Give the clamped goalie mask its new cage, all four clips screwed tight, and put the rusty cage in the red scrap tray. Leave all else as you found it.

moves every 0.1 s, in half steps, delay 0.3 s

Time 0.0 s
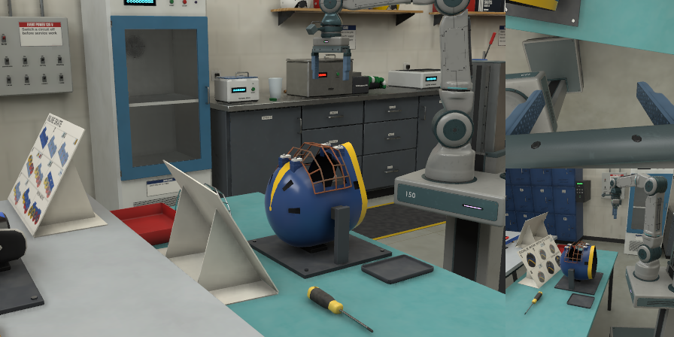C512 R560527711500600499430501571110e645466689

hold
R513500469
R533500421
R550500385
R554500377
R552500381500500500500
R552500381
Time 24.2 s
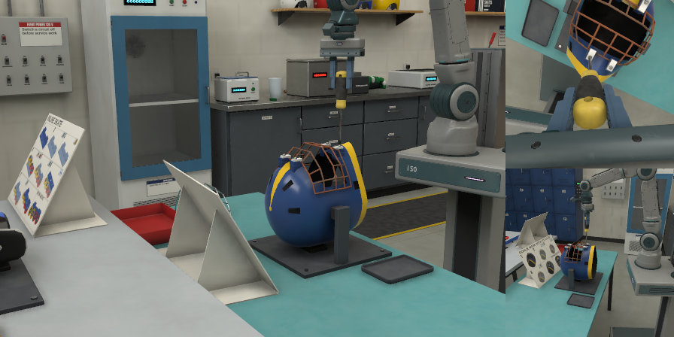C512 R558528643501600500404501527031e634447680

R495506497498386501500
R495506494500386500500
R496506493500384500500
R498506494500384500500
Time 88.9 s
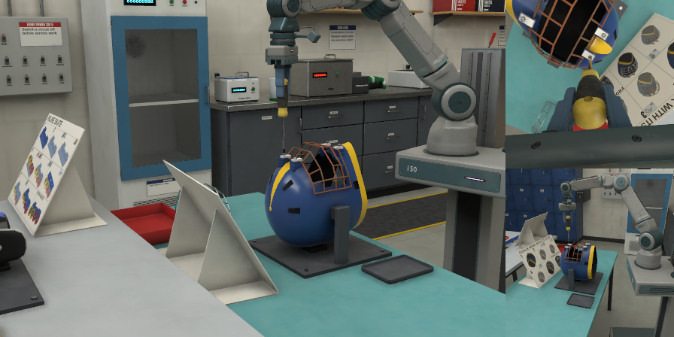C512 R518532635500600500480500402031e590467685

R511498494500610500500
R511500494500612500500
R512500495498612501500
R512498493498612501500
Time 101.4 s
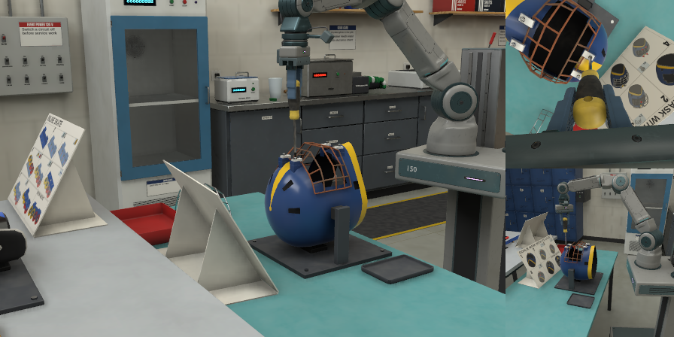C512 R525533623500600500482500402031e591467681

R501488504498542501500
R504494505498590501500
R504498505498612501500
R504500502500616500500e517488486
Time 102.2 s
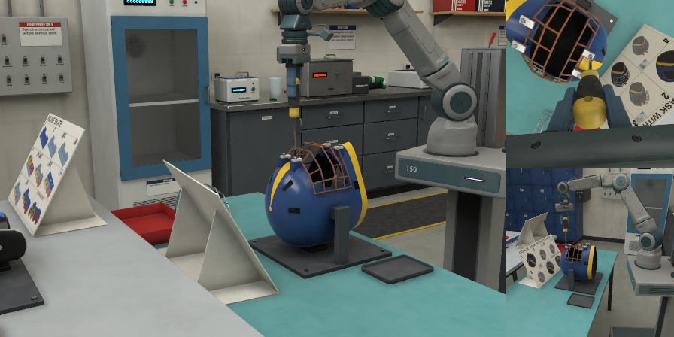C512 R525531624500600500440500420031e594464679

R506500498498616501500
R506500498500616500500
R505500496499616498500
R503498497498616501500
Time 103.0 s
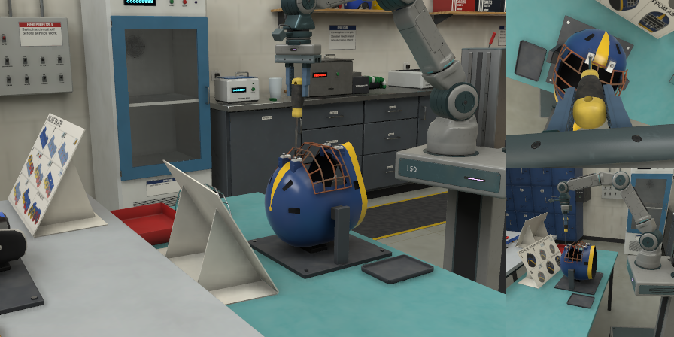C512 R527531623500600500437500577031e602461670

R497500497497616500500
R498500494498616501500
R498498494498616501500
R495500497500616500500
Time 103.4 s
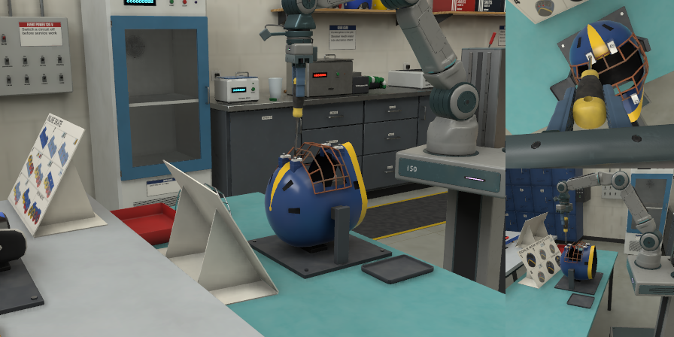C512 R527532622501600500517500599031e603461667

R494500499500616500500
R494500499500608500500
R497498500498570501500
hold
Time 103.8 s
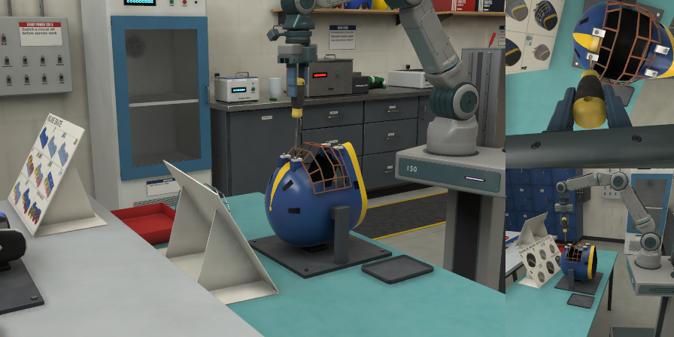C512 R526531621500600500580500561031e604462662

R501498502500504500500
hold
R500500500
hold
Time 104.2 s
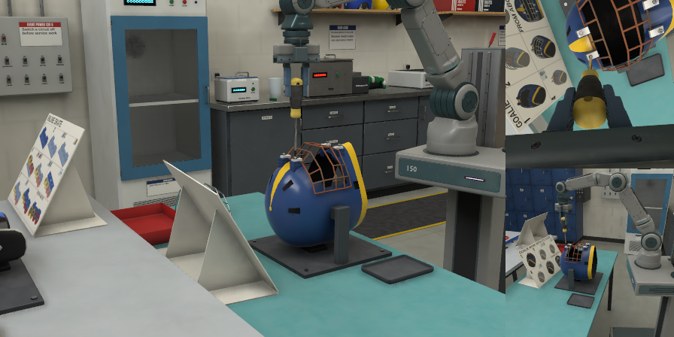C512 R526531621500600500597500523031e605462661

R500502500
R502504499
R502510499
R500514500500492500500
R503510500500454500500
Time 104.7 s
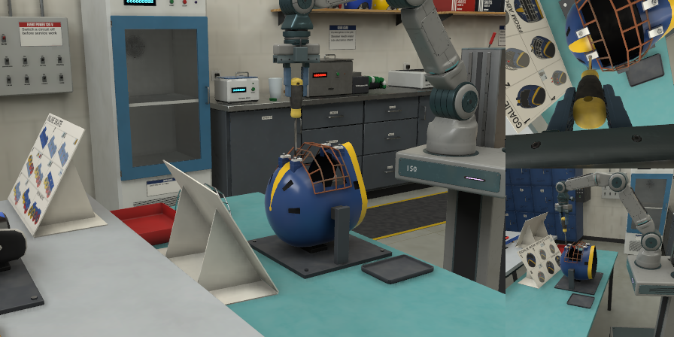C512 R526532621500600500597500523031e604462661

R504508502500410500500
R504508502502388499500
R504508502502382499500
R503508503502382499500e489502525
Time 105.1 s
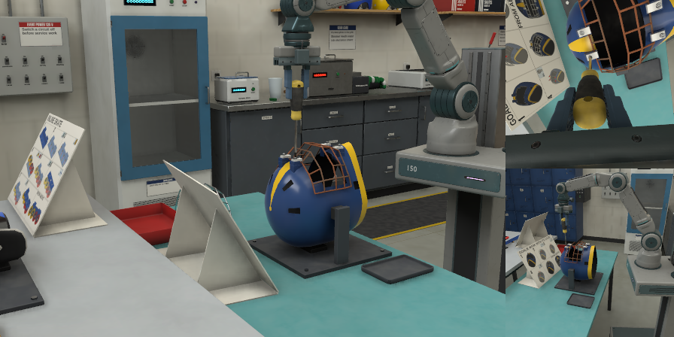C512 R526533621499600500590501544031e604461662

R503508503502382499500e488502526
R501508504502382499500
R499508506502382499500
R499508506502382499500
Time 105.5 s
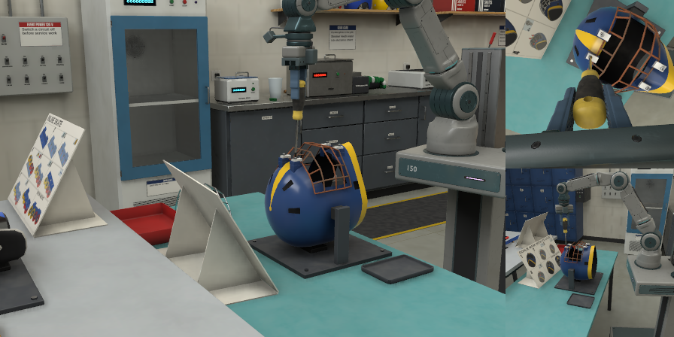C512 R527533622500600500526500597031e603461667

R497508505502382499500
R497508505502382499500
R495506504502382499500
R494508502502382499500
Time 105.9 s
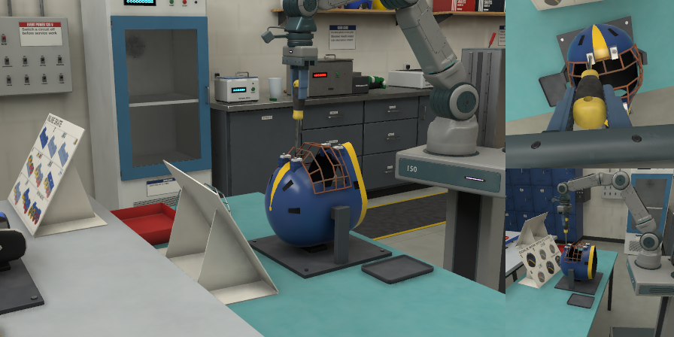C512 R528533623500600500435499576031e601461671

R494506502500382497500e479510525
R494508502500382497500
R493508501500382497500
R494508499502382499500
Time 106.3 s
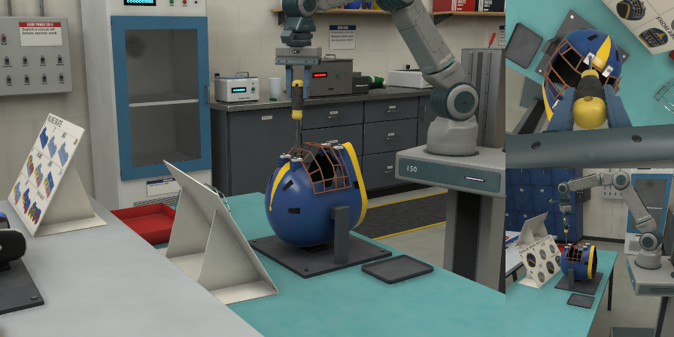C512 R527533624499600501401499511031e598462675

R496508498502382499500
R496508498502382499500
R495508497500382497500e472520523
R495508497502382496500e471522524
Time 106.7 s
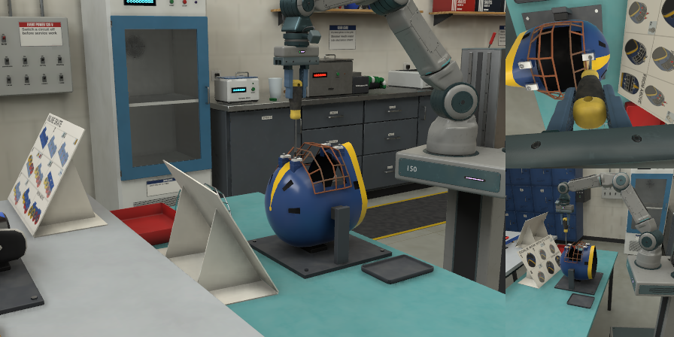C512 R526533624499600501434500425031e595464678

R497506497500390497500e475520520
R499498498502430499500
R500490500500480500500
R500488503500542500500
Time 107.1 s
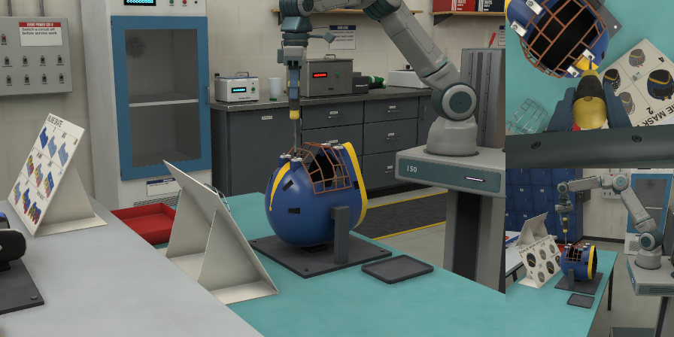C512 R525533623500600500503500400031e590468683

R502494506500590500500
R504498505498612501500
R505500503498616501500
R505498503498616501500
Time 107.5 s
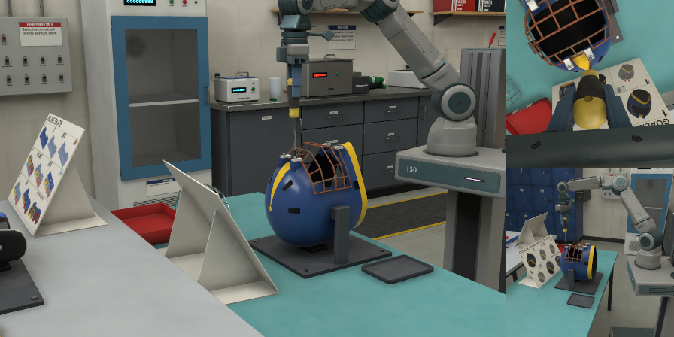C512 R525531623500600500500500400031e591467681

R504498502500616500500
R506498501500616500500
R507500499498616501500
R506500498498616501500
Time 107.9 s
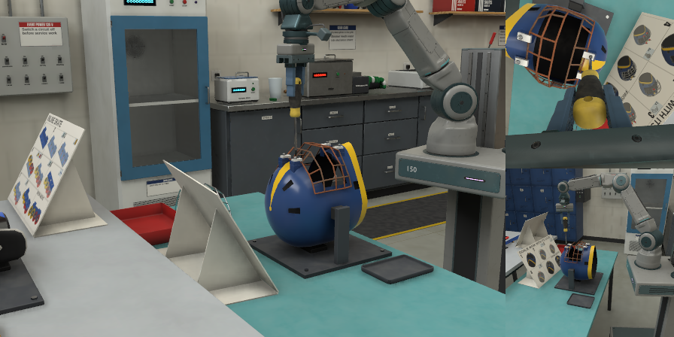C512 R526531624500600500418500442031e596464677

R506498498498616501500e511494488
R503500497497616500500
R503500497497616500500
R503500495500616500500
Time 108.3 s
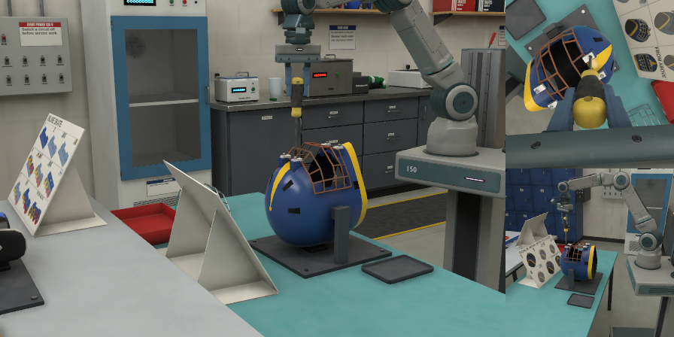C512 R527531624500600500401500513031e599462674

R502498493500616500500
R501500494498616501500
R499500496498616501500
R499500496500616500500
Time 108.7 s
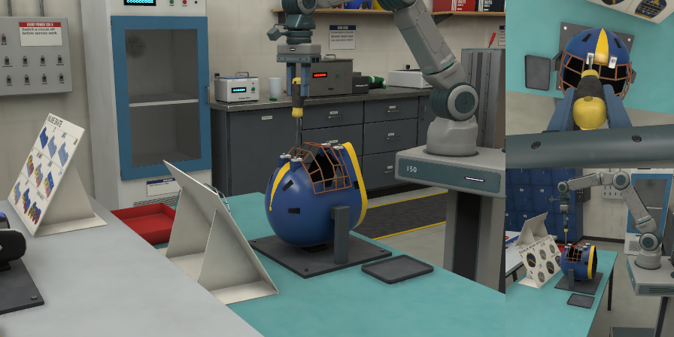C512 R528531623500600500445500584031e602461670

R496500495499616498500
R495500497498616501500
R496498498498616501500
R496500498498616501500
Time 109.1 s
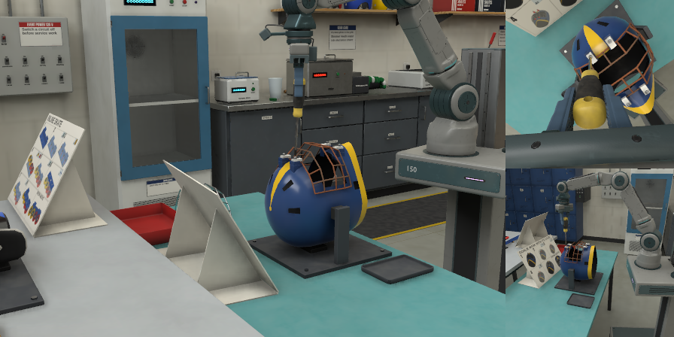C512 R527531622500600500527500596031e603461665

R496504498498608501500
R497510500500568500500
R498514501500526500500
hold
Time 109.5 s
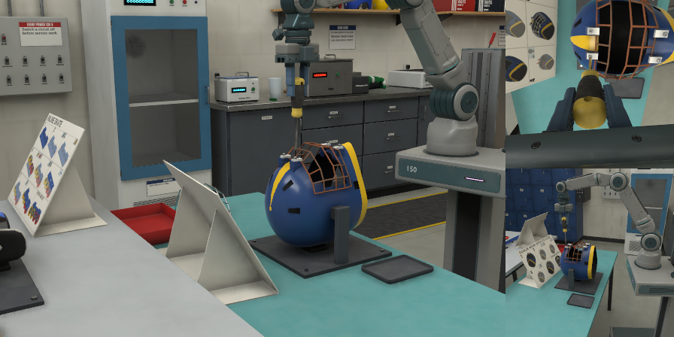C512 R526531621500600500590500543031e605462661

hold
hold
R502506499502454499500
R503506500502410499500e491498520
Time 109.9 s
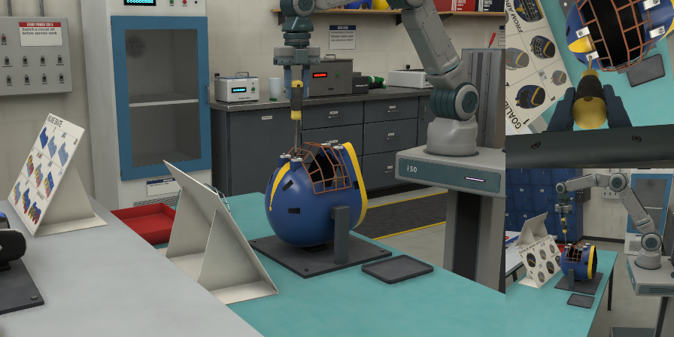C512 R526533621500600500597501523031e605462661

R504506502500390500500
R504506505500388500500
R503506503502388499500
R503506503502388499500
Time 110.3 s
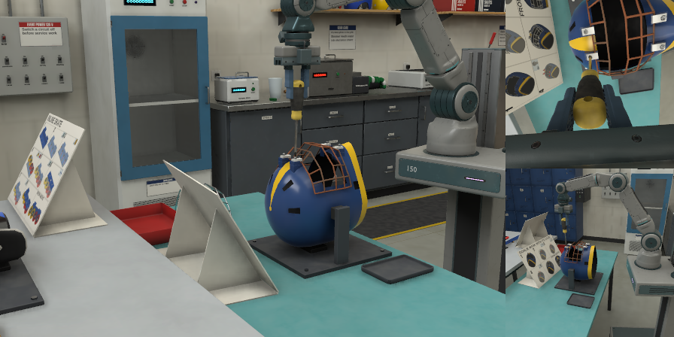C512 R527533621500600500580500560031e604461664

R501506504502388499500
R501506504500388500500
R501508504500388500500
R498508504502386499500
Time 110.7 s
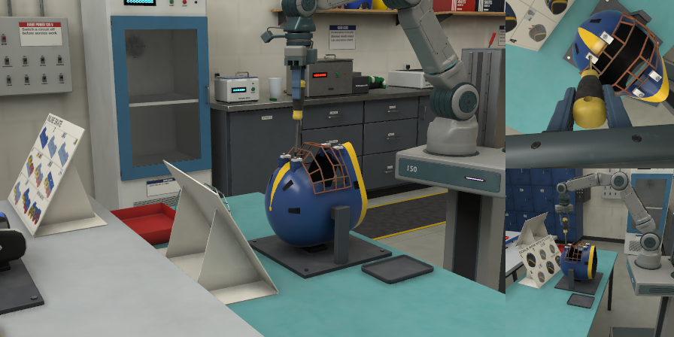C512 R527533622500600500512500599031e603461667

R497508503502386499500e484506524
R495508504502388499500
R495508504499388498500
R495508504500388500500
